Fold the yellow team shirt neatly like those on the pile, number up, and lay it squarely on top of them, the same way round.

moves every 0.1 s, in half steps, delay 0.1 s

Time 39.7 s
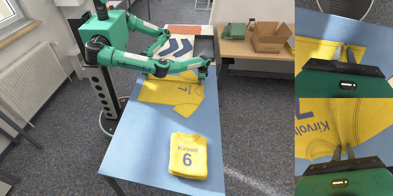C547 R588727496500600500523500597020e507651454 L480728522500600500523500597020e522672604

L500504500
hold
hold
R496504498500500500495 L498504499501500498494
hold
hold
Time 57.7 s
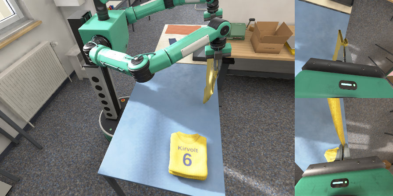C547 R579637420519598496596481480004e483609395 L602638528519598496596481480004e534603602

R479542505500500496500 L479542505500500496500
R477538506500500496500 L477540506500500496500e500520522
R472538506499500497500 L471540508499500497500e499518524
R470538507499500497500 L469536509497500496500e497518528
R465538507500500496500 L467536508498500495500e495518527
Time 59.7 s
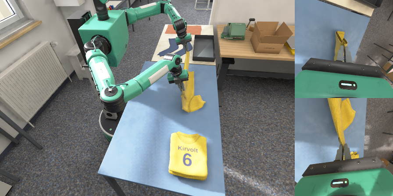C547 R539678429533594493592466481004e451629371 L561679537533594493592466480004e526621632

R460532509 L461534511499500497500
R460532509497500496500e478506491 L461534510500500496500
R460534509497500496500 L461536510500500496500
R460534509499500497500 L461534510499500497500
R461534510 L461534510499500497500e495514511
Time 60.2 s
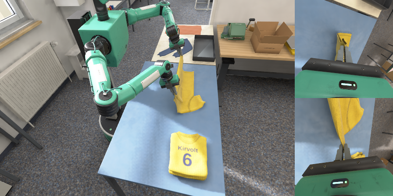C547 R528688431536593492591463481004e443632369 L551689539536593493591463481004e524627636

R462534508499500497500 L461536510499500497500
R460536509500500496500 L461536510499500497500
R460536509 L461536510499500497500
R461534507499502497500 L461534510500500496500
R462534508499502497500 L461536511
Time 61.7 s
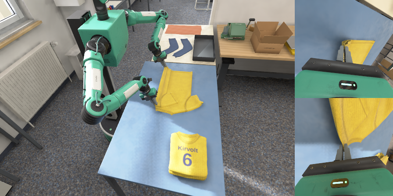C547 R497718437543590491588456482004e426643367 L520719546543590491588456481004e519647639

R465528507499500497500 L464528509501500498500
R470522507 L471522508
R477514506 L479516505499500497500
R485508503 L485510503
R490504502 L492504503
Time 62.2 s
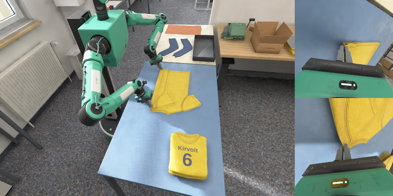C547 R490724439544589490587455482004e424645367 L513724548545589491587454481004e517653638

hold
hold
R500498500
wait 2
R500500500
L499500502
R500498500
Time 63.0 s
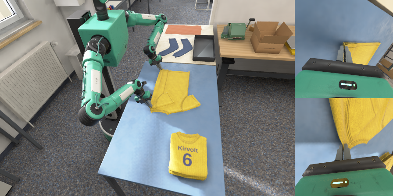C547 R490724439544589490587455482004e424646367 L512725548545589491587454481004e517653638

hold
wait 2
R497498501500500500514 L499498502500500500514
R497498501501500498518 L499498502500500500518
R497498501 L496498503
R495498502500500500520 L495496502
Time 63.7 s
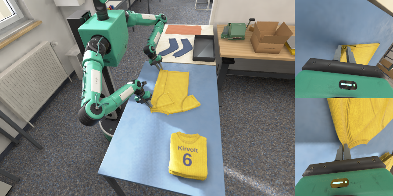C547 R490724439545589491587454482004e423645367 L513725548545589491587454481022e517653638

R492496503501500503500 L492496503501500503500
R492492503501500503522 L490494502500500504504
R487486503501500503500e503488499 L487486503501500503500
R484478505500500504503 L485478503501500503504
R489466503501500507500 L490468502501500507500e509474500
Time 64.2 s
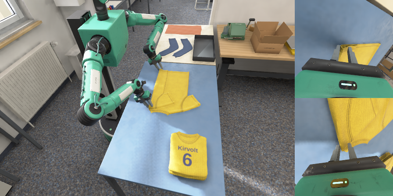C547 R487722439543590491588456481029e423643366 L510723548543590491588457481030e517652639

R497458501501500512504 L497458501503500513503
R515444501503500515500 L513448497503500515500
R525440499503500517500 L521444497503500517500
R518460500502500510500 L514462498
R505484503 L504486500501500503500
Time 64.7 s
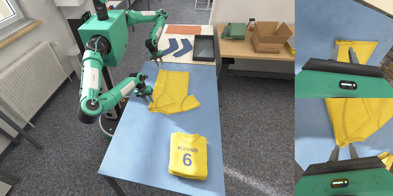C547 R490709439532595493593468481033e425638365 L513710548531595493593468480033e519642640

L498498499502500501500
R497498501500500500500
hold
hold
R517496502500500504500 L513494500500500504500
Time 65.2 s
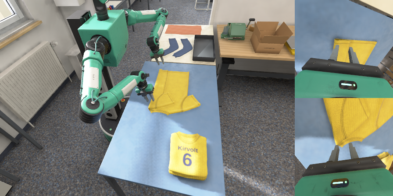C547 R490708439531595494593468480033e426638365 L513710548530595494593469480033e520642639

R538492501502500510500 L527490496500500509500
R552492504502502510500 L537492494500500509500
R555494506501502507500 L540494491501500507500
R560494506501500507500 L541496490503500508500
R564496506501500507500 L542494488501500507500
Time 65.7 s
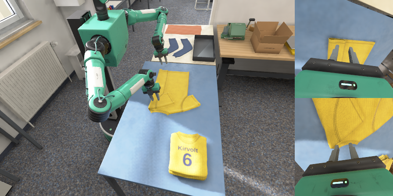C547 R502707440524597495595476479033e438639368 L522708546523597495595476480033e521638639

R570498509501500507500e564500519 L545494487501502507500
R573496510501500507500 L547496488501502507500
R575496511501500507500 L548496489501500507500e513486480
R576496510502502505500 L548496489502500505500
R575498507502502505500 L549496487502500505500
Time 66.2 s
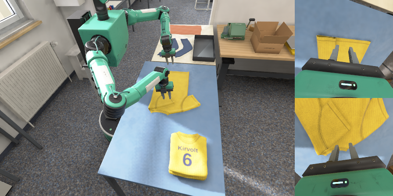C547 R521707442517598496596483479033e453639374 L533708543517599496596483479033e523636636

R575498507501500507500 L548498486501500507500
R572498508501500507500 L548498486501502507500
R571498507502500505500 L547498488501502507500
R568500503502500505500 L544500489502500505500
R566502502502500505500 L544502489502500505500
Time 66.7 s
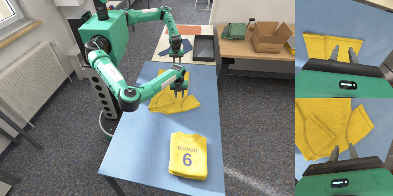C547 R544707444509600498597491478033e471641385 L549708538509600498597491478033e527635629

R564510501502500505500 L544508489502500505500
R563516501502500505500 L544516489502500505500
R561524500500500504500 L546524490502500505500e513508466
R559528499500500504500 L543528491500500504500
R550528499501500503500 L536526491500500504500
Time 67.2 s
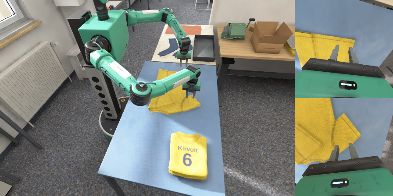C547 R562711444503600499597497478033e483644397 L562712535503600499597497478033e530637621

R540524500501500503500 L528522494500500504500
R530516499 L521514495
R519510498500500500500 L513510497502500501500
R507504499 L505504498
hold
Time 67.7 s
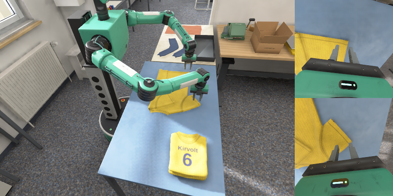C547 R571717443500600500598500478033e488646403 L568718533500600500597500478033e531639616

hold
hold
R497504501 L496504500
R498512499 L494512499
R496514498 L492514498
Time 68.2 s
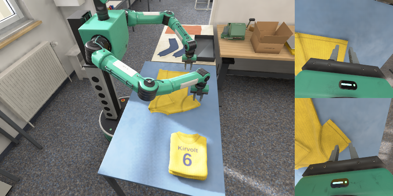C547 R571718443500600500598500478033e488647403 L568719533500600500597500478033e531640616

R496514500 L494514499
R494514499 L493514501498498499500
R495516497 L491514500
R496514498 L492512498
R496514500 L492514498
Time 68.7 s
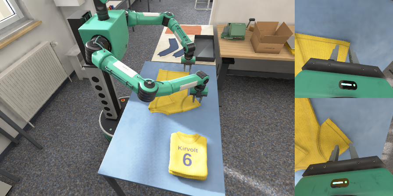C547 R570723443500600500598500478033e488649403 L566723533500600499598500479033e531643616

R496514500 L494514499
R496512498 L494512499
R496506500 L494506499
R497502501
hold
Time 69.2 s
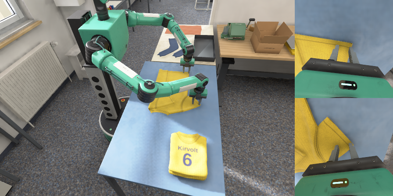C547 R570726443500600500598500478033e487650404 L565726533500600499598500478033e530644616

hold
hold
R497500501 L499500502
R497502501 L499502502
R497504501 L498504499
R498504499 L498506499
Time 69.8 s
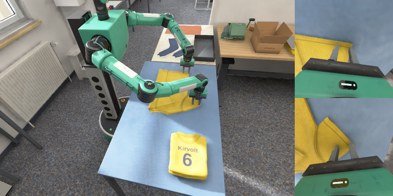C547 R570727443500600500598500478033e487651404 L565727533500600499598500479033e530645616

R498504499 L497506501
R497504501 L497504501
R497506501 L497504501
L500504500
R498504499 L500504500
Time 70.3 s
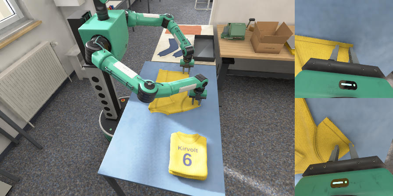C547 R570727443501600500598499478033e487651404 L565729533500600499598500479033e530646615

L498506499
hold
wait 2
R497504501502500501493 L497504501500500500494
hold
R498504499499500502500
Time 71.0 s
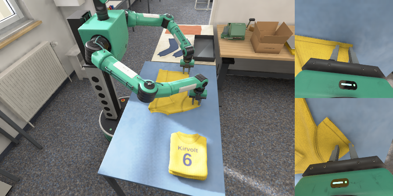C547 R570727443500600500598500478026e487651404 L565729533500600500598500479027e530646615

hold
R496504498500500500493 L500504500501500498492
hold
L497504501500500500500
hold
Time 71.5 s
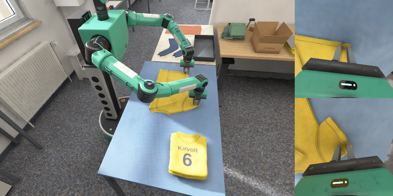C547 R570727443500600500598500478019e487651404 L565729533500600500598500479020e530646615

R497506501499500502493 L497504501500500500493
hold
R496504500
hold
R498504499500500500495 L500504500500500500495
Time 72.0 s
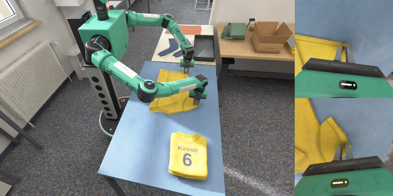C547 R570727443500600500598500478013e487651404 L565729533500600500598500479013e530646615

hold
hold
hold
R496506500500500500495 L497504501500500500495
hold
hold
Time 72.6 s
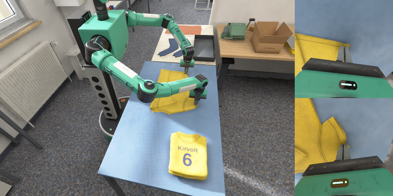C547 R570727443501600500598499479002e487651404 L565729533500600500598500479003e530646615

R498504499
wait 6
R496496500498500499500 L497500501499500497500
R496486500 L497496501500502496500
R496476500497500496500 L497494501500502496500
R495470502498500495500 L497490501498500495500
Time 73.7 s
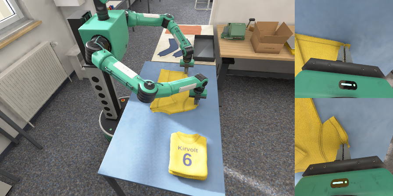C547 R570725443502600499598498479002e487650403 L565728533502600500598498478003e530645616

R492466503499500493500 L495486502497500492500
R490462502499500493500 L495486502499500493500
R487462503499500493500 L496486500499500493500
R485462503497502492500 L496486500497500492500
R480460503497502492500 L495486502497500492500
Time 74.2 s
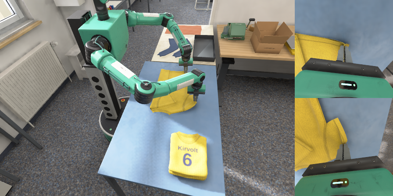C547 R567715443509600498597491478002e483645397 L564725533509600498597490478003e529644619

R475458505497500492500 L492486503497500492500
R471458508497500492500 L490486502498500490500
R467460508498500490500 L490484502498500490500
R462462508498500490500 L489484503498500490500
R458464508498500490500 L487486503498500490500
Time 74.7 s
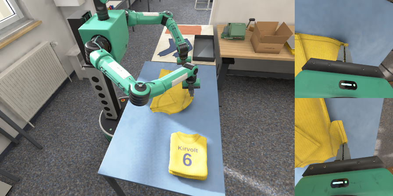C547 R560706445517598496596483478002e478642391 L563721533517598496596483478003e529642621

R454466510498500490500 L487488504497500489500
R452470511498500490500 L485490503497500489500
R447474511498500490500 L485490503497500489500
R444478512498500490500 L485492503499500488500
R442484513497500489500 L484494505499500488500
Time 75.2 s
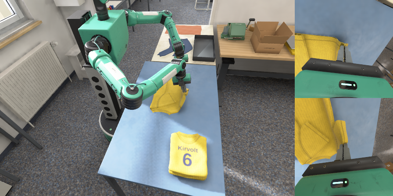C547 R547698447527596494594473479002e470639384 L559719534527596493594472479003e527642626

R442490513497500489500 L482494504497500487500
R442496513498500490500 L483496503497500489500
R442500513498500490500 L485498503498500490500e498500504
R442506513497498489500 L484500505499500488500e497500505
R442510513497500489500 L484500505497500487500
